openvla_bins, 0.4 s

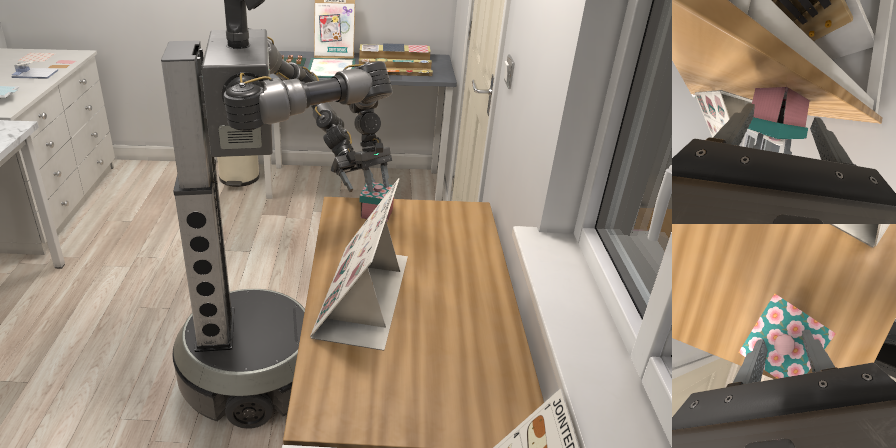R 139 -125 2111, 18 96 21, -88 25 -41, 50. L 88 -135 2215, 41 83 -38, 88 -25 41, 79. Camera 1855, 0 -85 -53

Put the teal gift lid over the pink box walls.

128 99 110 128 128 128 116 128 128 128 128 128 128 184
